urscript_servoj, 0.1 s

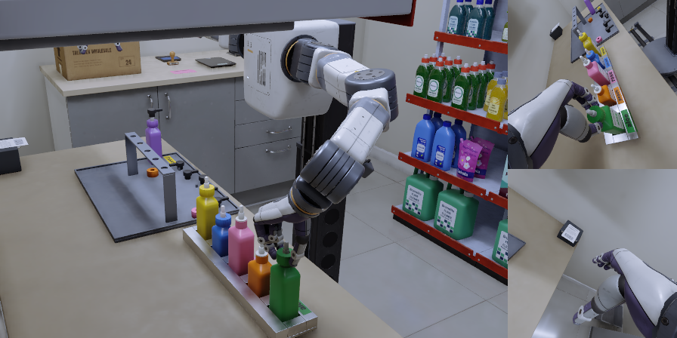R joints 93 84 -66 109 -96 82 -156, 491 -434 325, 0 0 -100, 100 0 0, 96, tips 15 -12 123, 21 106 124, 4 106 125, -13 107 122, -28 104 102. L joints 99 79 -112 40 134 -99 -113, 399 669 148, -1 1 -100, -27 96 1, 23, tips 14 -26 124, 24 -66 126, 6 -64 125, -10 -43 56, -22 -41 51. Torso joints 749. Base. Camera 792 1346 640, -40 -83 -39, -90 43 1
servoj([1.6301, 1.4713, -1.1590, 1.9000, -1.6792, 1.4263, -2.7168]) # right
rq_move(0) # right
set_thumb([0.015, -0.012, 0.123]) # right
set_index([0.021, 0.106, 0.124]) # right
set_middle([0.004, 0.106, 0.125]) # right
set_ring([-0.013, 0.107, 0.122]) # right
set_little([-0.028, 0.104, 0.102]) # right
servoj([1.7360, 1.3724, -1.9469, 0.6976, 2.3368, -1.7271, -1.9705]) # left
rq_move(193) # left
set_thumb([0.014, -0.026, 0.124]) # left
set_index([0.024, -0.066, 0.126]) # left
set_middle([0.006, -0.064, 0.125]) # left
set_ring([-0.010, -0.043, 0.056]) # left
set_little([-0.022, -0.041, 0.051]) # left
set_torso([0.749])
set_base([0.000, 0.000, 0.0000])

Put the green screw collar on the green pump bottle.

servoj([1.6309, 1.4722, -1.1582, 1.9024, -1.6790, 1.4275, -2.7153]) # right
servoj([1.7369, 1.3801, -1.9457, 0.7066, 2.3366, -1.7201, -1.9629]) # left
rq_move(230) # left
set_thumb([0.015, -0.030, 0.124]) # left
set_index([0.023, -0.064, 0.126]) # left
set_middle([0.006, -0.063, 0.125]) # left
set_ring([-0.011, -0.044, 0.055]) # left
set_little([-0.021, -0.041, 0.052]) # left
set_base([0.000, 0.000, 0.0001])
